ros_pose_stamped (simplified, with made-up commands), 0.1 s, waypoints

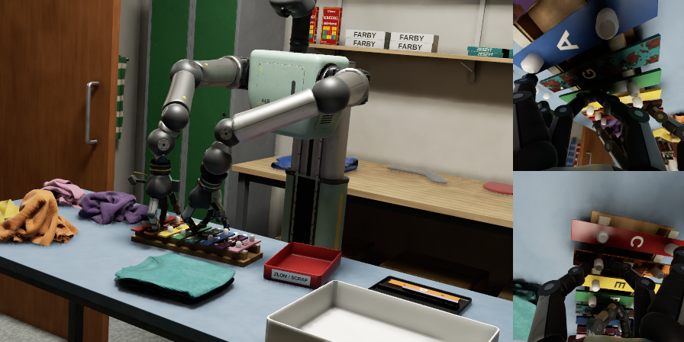R 622 13 862, -3 -2 -100, -87 -49 3, 22, tips 0 -19 144, 23 102 129, 0 21 147, -23 102 130. L 549 88 861, -11 -41 -90, 97 -26 0, 0, tips 0 5 142, 23 -90 138, 0 -4 145, -23 -86 142. Base. Camera 1764 1395 1380, -73 -66 -19, -68 73 8
right_pose: {position: {x: 0.6225, y: 0.0132, z: 0.8621}, orientation: {x: 0.863, y: -0.504, z: -0.007, w: 0.014}}
right_gripper: {position: 0.0221}
right_thumb: {thumb_x: 0.0000, thumb_y: -0.0193, thumb_z: 0.1439}
right_index: {index_x: 0.0230, index_y: 0.1024, index_z: 0.1290}
right_middle: {middle_x: 0.0000, middle_y: 0.0205, middle_z: 0.1465}
right_ring: {ring_x: -0.0230, ring_y: 0.1021, ring_z: 0.1297}
left_pose: {position: {x: 0.5488, y: 0.0883, z: 0.8606}, orientation: {x: 0.775, y: 0.593, z: -0.173, w: 0.135}}
left_gripper: {position: 0.0000}
left_thumb: {thumb_x: 0.0000, thumb_y: 0.0053, thumb_z: 0.1418}
left_index: {index_x: 0.0230, index_y: -0.0903, index_z: 0.1381}
left_middle: {middle_x: 0.0000, middle_y: -0.0042, middle_z: 0.1446}
left_ring: {ring_x: -0.0230, ring_y: -0.0861, ring_z: 0.1419}
base: {forward: 0.0000, left: 0.0000, turn_left: 0.000}

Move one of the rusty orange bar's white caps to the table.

right_pose: {position: {x: 0.6224, y: 0.0123, z: 0.8612}, orientation: {x: 0.863, y: -0.504, z: -0.010, w: 0.017}}
right_gripper: {position: 0.0261}
right_thumb: {thumb_x: 0.0000, thumb_y: -0.0253, thumb_z: 0.1469}
right_index: {index_x: 0.0230, index_y: 0.1025, index_z: 0.1290}
right_middle: {middle_x: 0.0000, middle_y: 0.0199, middle_z: 0.1468}
right_ring: {ring_x: -0.0230, ring_y: 0.1029, ring_z: 0.1292}
left_pose: {position: {x: 0.5456, y: 0.0901, z: 0.8473}, orientation: {x: 0.776, y: 0.593, z: -0.172, w: 0.131}}
left_gripper: {position: 0.0003}
left_thumb: {thumb_x: 0.0000, thumb_y: -0.0298, thumb_z: 0.1146}
left_index: {index_x: 0.0230, index_y: -0.0843, index_z: 0.1417}
left_middle: {middle_x: 0.0000, middle_y: 0.0466, middle_z: 0.0922}
left_ring: {ring_x: -0.0230, ring_y: -0.0893, ring_z: 0.1399}
base: {forward: -0.0003, left: 0.0007, turn_left: 0.000}
